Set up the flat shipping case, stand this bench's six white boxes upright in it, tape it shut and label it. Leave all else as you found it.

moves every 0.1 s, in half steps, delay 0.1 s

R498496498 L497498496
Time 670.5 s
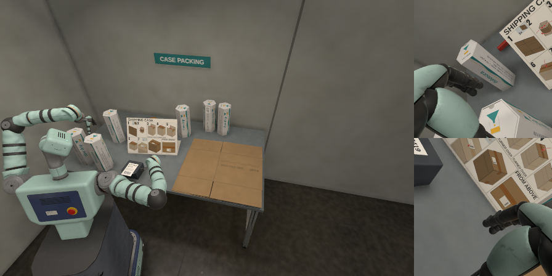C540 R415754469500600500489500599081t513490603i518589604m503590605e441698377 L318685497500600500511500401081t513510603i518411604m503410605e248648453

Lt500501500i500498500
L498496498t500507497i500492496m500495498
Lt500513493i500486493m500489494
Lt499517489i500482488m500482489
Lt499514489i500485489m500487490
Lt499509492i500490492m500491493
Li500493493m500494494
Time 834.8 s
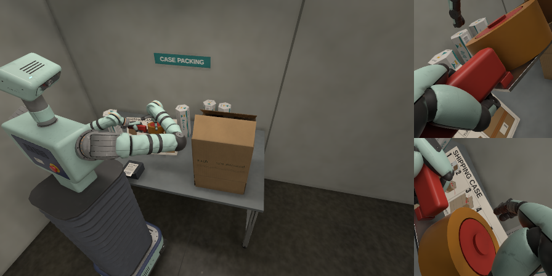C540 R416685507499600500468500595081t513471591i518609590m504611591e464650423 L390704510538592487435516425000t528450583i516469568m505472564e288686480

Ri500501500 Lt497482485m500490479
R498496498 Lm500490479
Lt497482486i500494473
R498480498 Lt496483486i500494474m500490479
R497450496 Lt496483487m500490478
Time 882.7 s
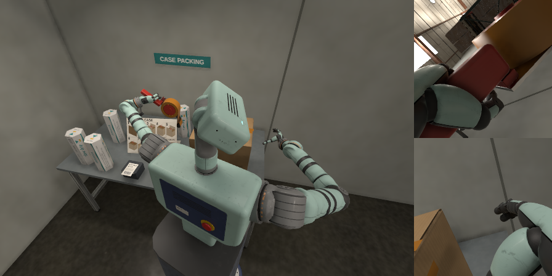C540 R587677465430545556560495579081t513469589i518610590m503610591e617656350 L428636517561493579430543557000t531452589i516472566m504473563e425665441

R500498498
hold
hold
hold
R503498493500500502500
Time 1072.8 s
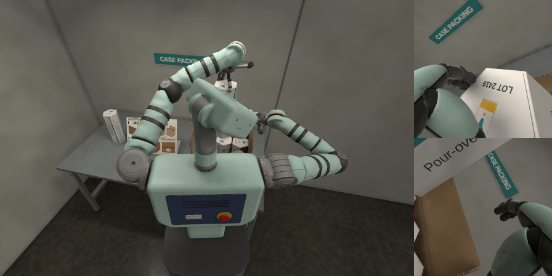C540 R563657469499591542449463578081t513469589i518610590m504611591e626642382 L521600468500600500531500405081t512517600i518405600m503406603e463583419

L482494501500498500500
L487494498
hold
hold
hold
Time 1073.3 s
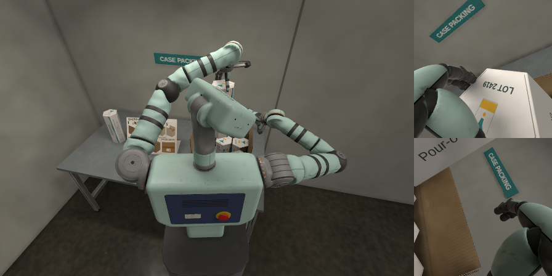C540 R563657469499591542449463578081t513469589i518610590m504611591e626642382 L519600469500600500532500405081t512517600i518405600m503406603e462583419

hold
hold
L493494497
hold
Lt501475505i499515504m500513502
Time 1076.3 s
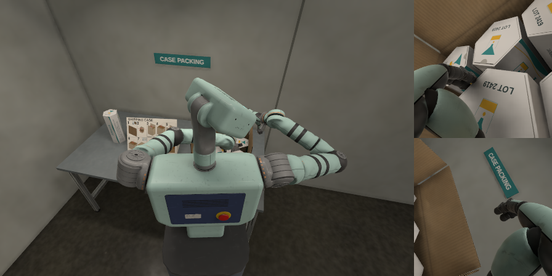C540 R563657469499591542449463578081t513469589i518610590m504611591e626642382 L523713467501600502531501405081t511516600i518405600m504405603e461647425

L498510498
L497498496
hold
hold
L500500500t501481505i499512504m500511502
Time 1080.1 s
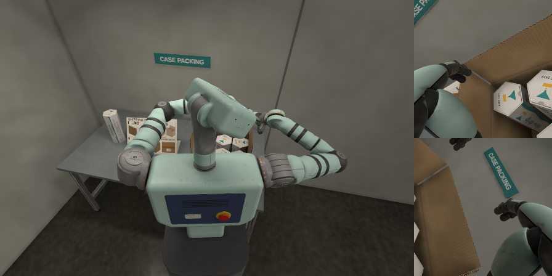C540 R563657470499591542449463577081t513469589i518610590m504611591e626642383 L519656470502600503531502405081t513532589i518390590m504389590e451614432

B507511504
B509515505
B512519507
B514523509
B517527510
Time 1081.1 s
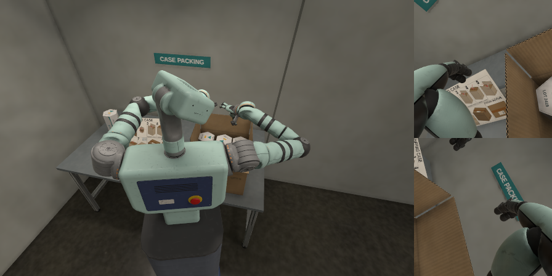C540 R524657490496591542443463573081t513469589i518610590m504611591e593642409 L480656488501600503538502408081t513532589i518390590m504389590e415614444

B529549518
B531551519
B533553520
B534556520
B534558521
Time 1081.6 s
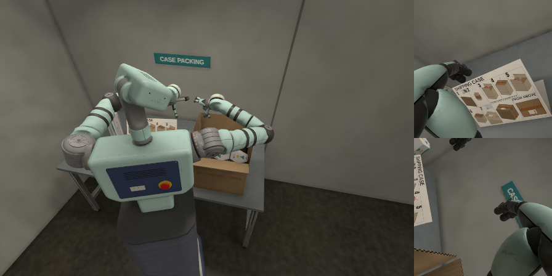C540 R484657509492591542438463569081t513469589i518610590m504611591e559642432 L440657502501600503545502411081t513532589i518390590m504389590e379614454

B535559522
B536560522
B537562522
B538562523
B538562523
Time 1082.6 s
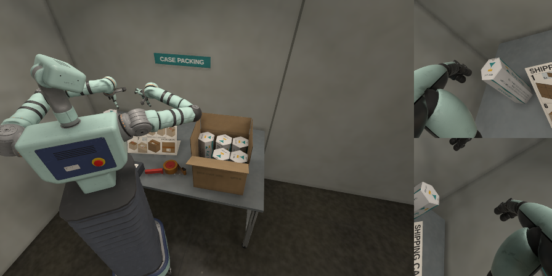C540 R385657538486591540427463557081t513469589i518610590m504611591e473642476 L343656525501600503560502420081t513532589i518390590m504389590e291614467

B535558522
B534557521
B533554520
B531552519
B530550518
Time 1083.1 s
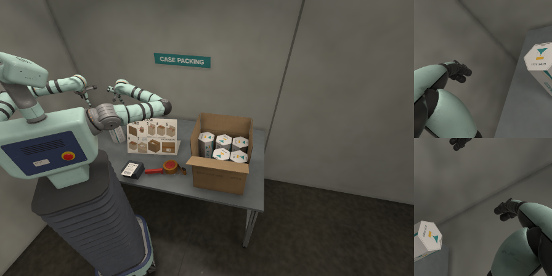C540 R339657547482591539422463551081t513469589i518610590m504611591e431642491 L298657530501600503566502425081t513532589i518390590m504389590e251614468

B528547517
B526543516
B525540515
B523537513
L502498498 B520533512
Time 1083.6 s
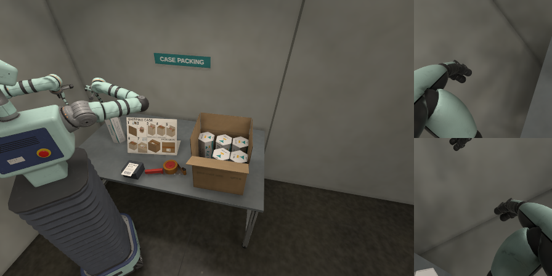C540 R303657550480591537420463547081t513469589i518610590m504611591e399642500 L263657531501600503570502429081t513532589i518390590m504389590e220614466

B518529511
B515525509
B513521508
B511517506
B508513504
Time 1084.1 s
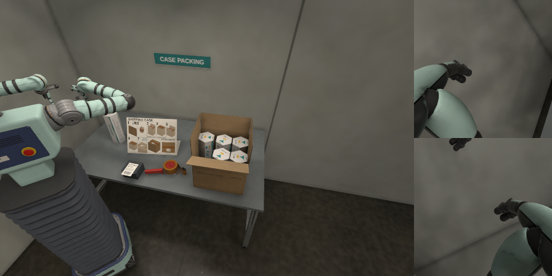C540 R283656551479591537418463544081t513469589i518610590m504611591e380642504 L244657530501600503573502431081t513532589i518390590m504389590e203614465

B505508503
B502504502
hold
hold
hold
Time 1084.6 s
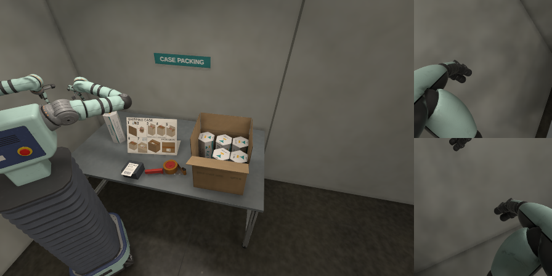C540 R280657551479591537418463543081t513469589i518610590m504611591e377642505 L241657530500600503573502432081t513532589i518390590m504389590e200614464

hold
hold
hold
hold
hold
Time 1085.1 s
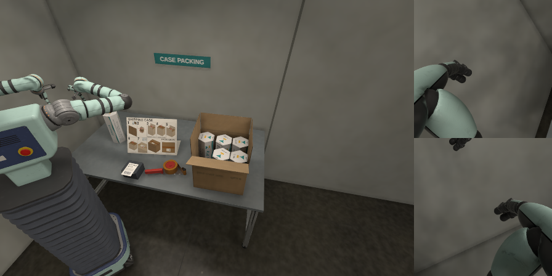C540 R279657551479591537418463543081t513469589i518610590m504611591e377642505 L241657530501600503573502432081t513532589i518390590m504389590e200614464

hold
R508508513494514501500
R514520530490528500500
R513524536488532500500
R513522538488534500500
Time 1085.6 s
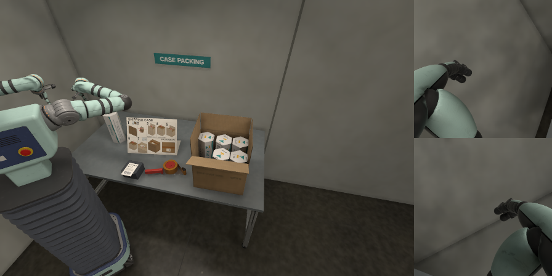C540 R283661557484593533426466559081t513469589i518610590m504611591e375644506 L241657530500600503573502432081t513532589i518390590m504389590e200614464

R515522538488534500500
R517524536488532500500
R517524536488532500500
R517522536490534502500
R515522536490534500500
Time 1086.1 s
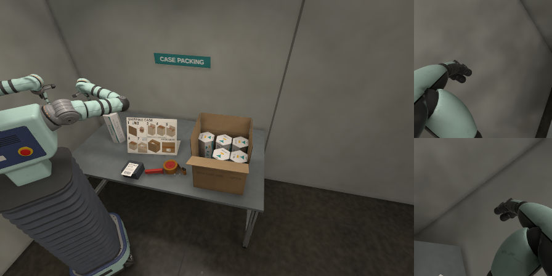C540 R287669568492596525450474582081t513469589i518610590m504611591e369648509 L241657530500600503573502432081t513532589i518390590m504389590e200614464

R515522538488532500500
R515522538488532500500
R517524536488534500500
R517522536488534500500
R517522536490532500500
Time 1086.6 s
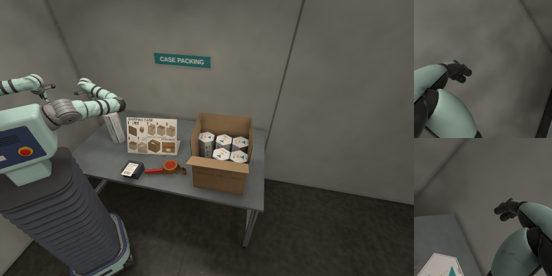C540 R292676579498599514479486597081t513469589i518610590m504611591e361651512 L241657530500600503573502432081t513532589i518390590m504389590e200614464

R517522537490532500500
R517524537488532500500
R515526536488532500500
R512530534490530502500
R511544526494524501500
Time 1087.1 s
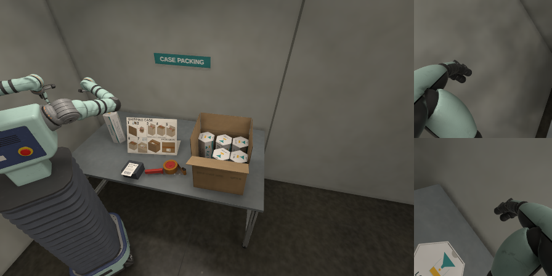C540 R297685589499600502509498600081t513469589i518610590m504611591e351653516 L241657530500600503573502432081t513532589i518390590m504389590e200614464

R509562515496516499500
R503578506
R500584500500502500500
R499554496
hold
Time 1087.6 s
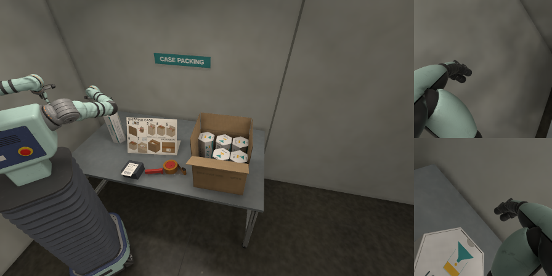C540 R298704592500600499516501599081t513469589i518610590m504611591e346659515 L241657530500600503573502432081t513532589i518390590m504389590e200614464

R499498496
hold
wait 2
R497494496
R497494494
hold
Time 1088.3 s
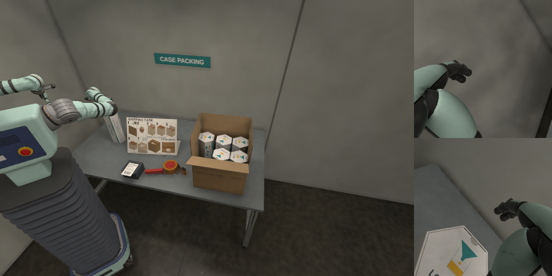C540 R298704592500600499516501599081t513469589i518610590m504611591e346660514 L241657530500600503573502432081t513532589i518390590m504389590e200614464

hold
hold
R504512499502488500500
R508528501502476500500
R510536498500476500500
R506536497500484502500
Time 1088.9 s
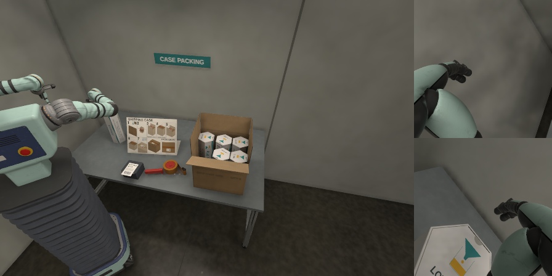C540 R299709592500600500505500600081t513469589i518610590m504611591e349661513 L241657530500600503573502432081t513532589i518390590m504389590e200614464

R503540493500492502500
R501538492
R499520492
R499504494
hold
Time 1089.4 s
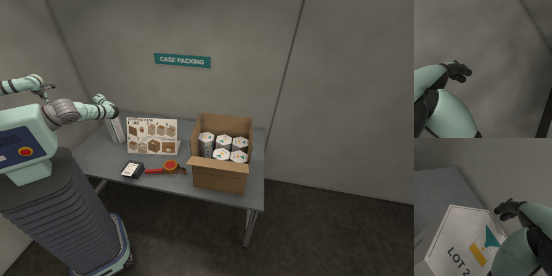C540 R300718591499600500499500600081t513469589i518610590m504611591e349663512 L241657530500600503573502432081t513532589i518390590m504389590e200614464

hold
Rt500502503i500497502m500497502
Rt500504505i500495504m500495504
Rt500504504
Rt500504503i500496503m500496504
Ri500496504m500496504
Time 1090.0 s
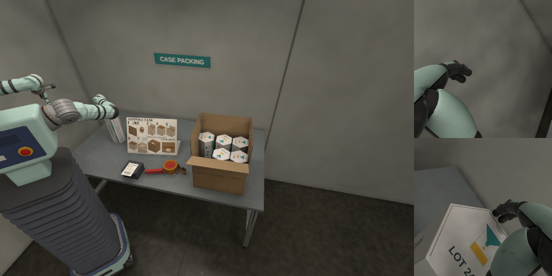C540 R300718591499600500500500600081t513472593i518605593m504606594e349663512 L241657530500600503573502432081t513532589i518390590m504389590e200614464

Ri500496503m500495503
Rt500502502i500496504m500494504
Rt500503502i500499501m500494504
Rt500503502
Rt500503502m500495503
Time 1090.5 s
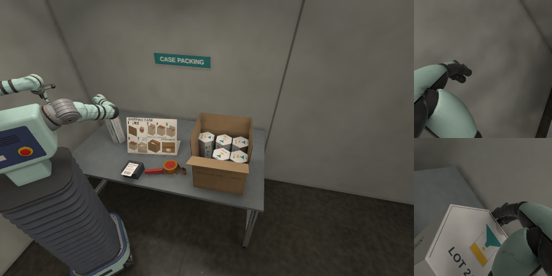C540 R300718592499600500500500600081t513476596i517603597m504599600e349663512 L241657530500600503573502432081t513532589i518390590m504389590e200614464

Rt500504502m500495503
Rt500500499i500496502m500499500
Rt500509504i500489505m500496501
Rt500519507i500482507m500491501
Rt501528509i500478507m500488502
hold
Rt501529507i499479506m500488502
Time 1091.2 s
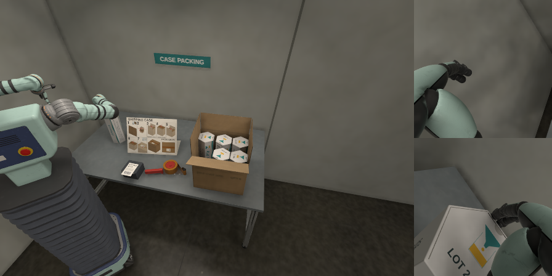C540 R300718591499600500500500600081t513481598i518598599m504595602e349663512 L241657530500600503573502432081t513532589i518390590m504389590e200614464

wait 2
Rt500527506
hold
R499494496
R499472496
R499446496
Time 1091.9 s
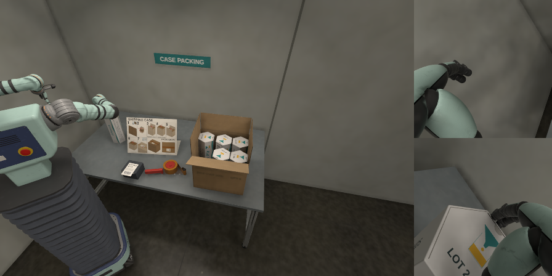C540 R300716591499600500499500600081t513482599i517597599m504594602e349663512 L241657530500600503573502432081t513532589i518390590m504389590e200614464

R500416498
R499394496
R499386496e513454518
R499386496
R497388496
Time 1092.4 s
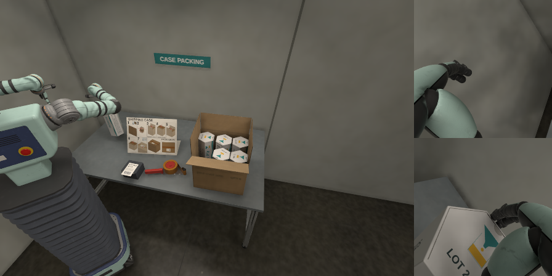C540 R300691591499600500500500600081t513482599i517597599m503594602e354653515 L241657530500600503573502432081t513532589i518390590m504389590e200613464

R498388498
R500388498
R499388496
R499388494500498498500
R499390492
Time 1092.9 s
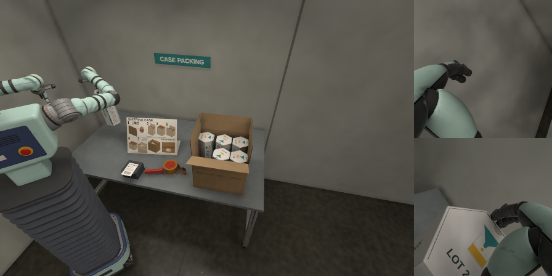C540 R300662591500600500499500600081t513482599i517597599m503594602e353641520 L241657530500600503573502432081t513532589i518390590m504389590e200614464

R498398488502494500500
R495404483502490500500
R494412477500486500500t499526506i500480506m500488502
R493418471500482500500
R491426465500480500500
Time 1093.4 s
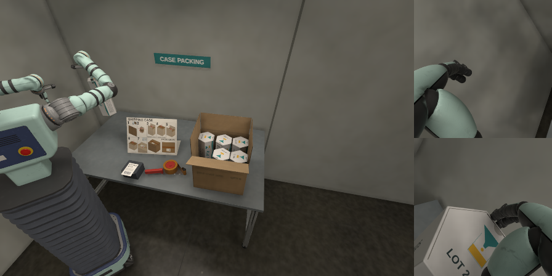C540 R299638587500600500488500599081t513482599i518597599m503594602e352629522 L241657530500600503573502432081t513532589i518390590m504389590e200614464

R489432461500476500500
R488438456500470500500
R487444450500466500500
R484446448500466500500
R484448448498466500500
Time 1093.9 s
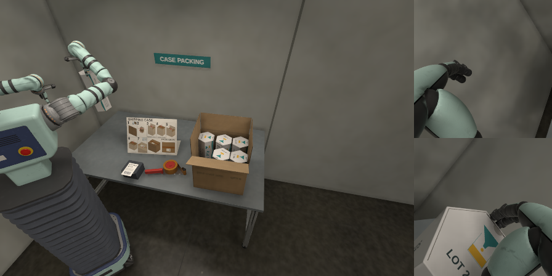C540 R295623576500600501461499592081t513482599i518597599m504594603e355623521 L241657530500600503573502432081t513532589i518390590m504389590e200614464

R484448448498464500500
R484448446500464500500
R484450446500464500500
R484448446498464500500
R484448446498464500500e490482502
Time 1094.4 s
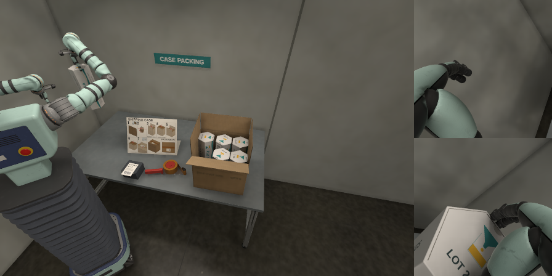C540 R291610562500600500432500573081t513482599i518597599m504594603e355616521 L241657530500600503573502432081t513532589i518390590m504389590e200614464

R487450450500466500500e485484505
R489454461500468500500e483484505
R494456477500470500500e484480503
R506472511498478500500
R519480547498486500500
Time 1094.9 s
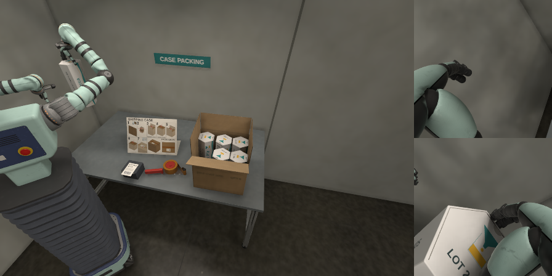C540 R290600556500600500414500551081t513482599i518597599m504594603e351611522 L241657530500600503573502432081t513532589i518390590m504389590e200614464

R528486574500492500500t501526507i499481506m500487502
R529492582502496500500
R519496549
R506496511
hold
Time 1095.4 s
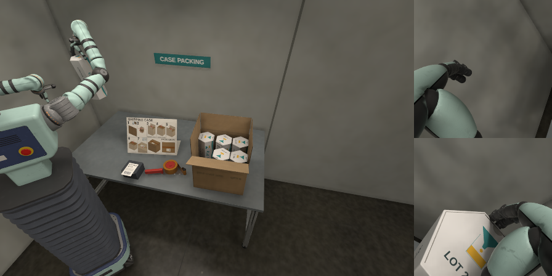C540 R296600572500600499412500547081t513480598i518596600m503593603e345609523 L241657531500600503573502432081t513532589i518390590m504389590e200614464

hold
hold
hold
R497496496
hold
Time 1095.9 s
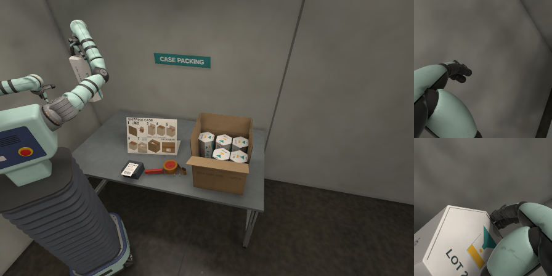C540 R296599571500600500412500547081t514480598i517596600m504592603e345610523 L241657530500600503573502432081t513532589i518390590m504389590e200614464

Rt500528507i499483505m500489502
hold
hold
hold
B498496495
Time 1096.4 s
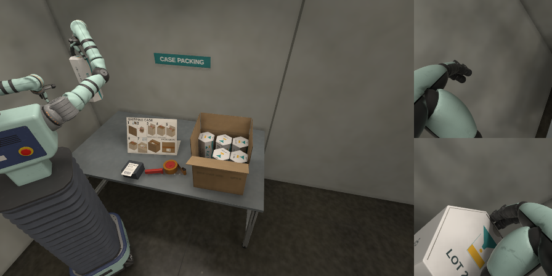C540 R296600571500600500412500547081t514480599i517596600m504593604e345610523 L241657530500600503573502432081t513532589i518390590m504389590e200614464

B493489487
B488482479
B483475470
R521496492 B478468461
B474462454
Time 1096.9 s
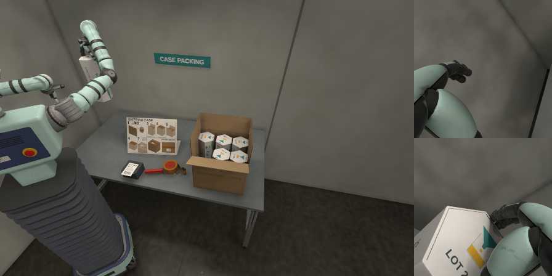C540 R323600568500600500417500555081t514480599i517596600m503593604e370610515 L264657532501600503566501425081t513532589i518390590m504389590e219613470

B470457448
B466453443
Rt499528507i500484505m501489501 B463450438
B462447434
B461446432
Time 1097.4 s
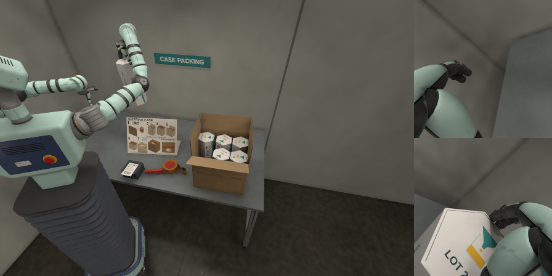C540 R389600549500600500431500573081t513480599i518597600m504593604e422610487 L324657527501600503548502412081t513532589i518390590m504389590e265613477

B460445432
B460445432
B461446434
B463449437
B466452441
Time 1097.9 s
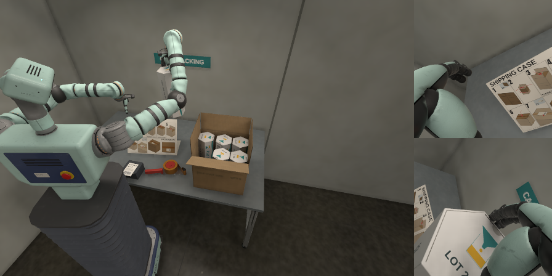C540 R457600510500600500452500588081t512481599i518597600m504593603e471610443 L388657505502600502524502403081t513532589i518390590m504389590e316614473

B469456446
B472461452
Rt501528506m500488501 B477467459
B482473467
B486480476
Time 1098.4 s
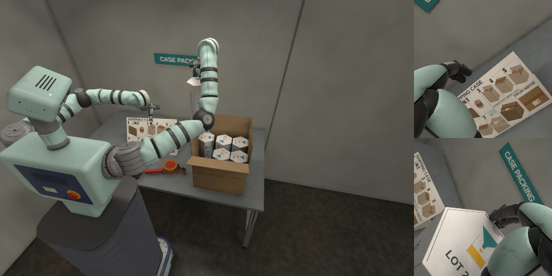C540 R495600474500600500468500595081t513481599i518597600m504593603e497610406 L426656482502600502507502400081t513532589i518390590m504389590e350614462

B491487485
B497494493
hold
hold
hold
